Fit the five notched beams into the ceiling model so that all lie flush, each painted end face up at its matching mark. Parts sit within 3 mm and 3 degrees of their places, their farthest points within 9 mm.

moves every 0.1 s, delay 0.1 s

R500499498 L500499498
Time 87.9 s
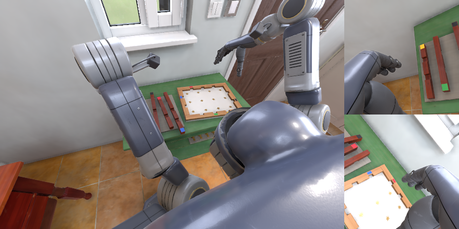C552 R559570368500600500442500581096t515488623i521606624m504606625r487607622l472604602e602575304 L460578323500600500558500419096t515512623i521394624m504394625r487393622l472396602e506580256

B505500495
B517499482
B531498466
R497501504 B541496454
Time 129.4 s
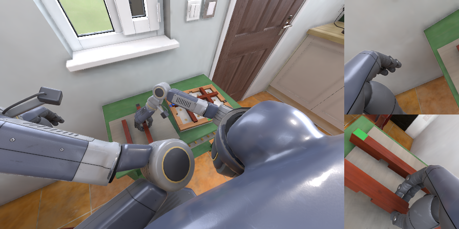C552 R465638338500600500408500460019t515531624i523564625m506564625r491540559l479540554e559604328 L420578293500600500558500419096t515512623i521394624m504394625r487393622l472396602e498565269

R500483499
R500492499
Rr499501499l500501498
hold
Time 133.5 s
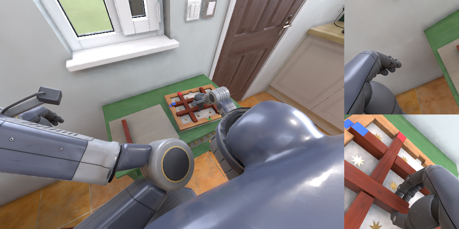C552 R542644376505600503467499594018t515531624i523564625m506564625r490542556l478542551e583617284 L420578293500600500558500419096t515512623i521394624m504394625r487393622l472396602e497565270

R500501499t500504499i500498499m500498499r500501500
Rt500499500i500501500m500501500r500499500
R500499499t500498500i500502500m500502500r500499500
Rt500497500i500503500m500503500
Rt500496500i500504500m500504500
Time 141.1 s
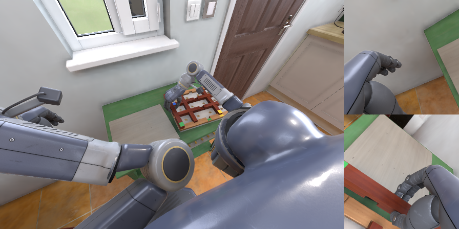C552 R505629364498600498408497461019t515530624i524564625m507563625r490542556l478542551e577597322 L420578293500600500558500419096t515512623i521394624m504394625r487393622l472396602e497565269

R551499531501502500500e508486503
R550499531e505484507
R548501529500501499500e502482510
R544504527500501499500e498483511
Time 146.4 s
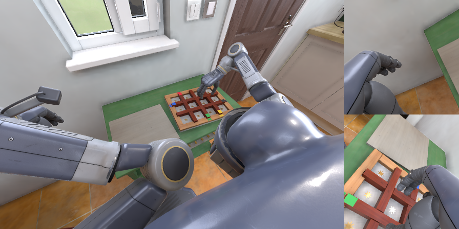C552 R550617377497600498407497465058t515510624i524583626m507584626r490540566l479539559e590582319 L420578293500600500558500419096t515512623i521394624m504394625r487393622l472396602e497565270

hold
hold
hold
hold
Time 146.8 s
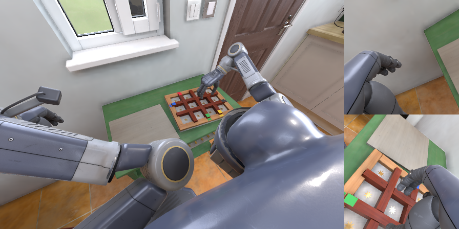C552 R550617377497600498407497465058t515510624i524583626m507584626r490540566l479539559e590582319 L420578293500600500558500419096t515512623i521394624m504394625r487393622l472396602e497565270

hold
hold
hold
hold
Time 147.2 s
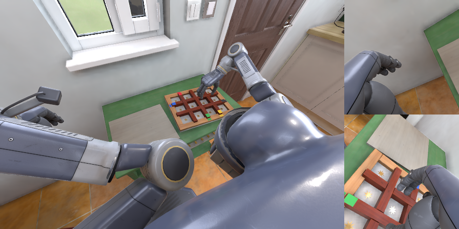C552 R550617377497600498407497465058t515510624i524583626m507584626r490540566l479539559e590582319 L420578293500600500558500419096t515512623i521394624m504394625r487393622l472396602e497565270

done
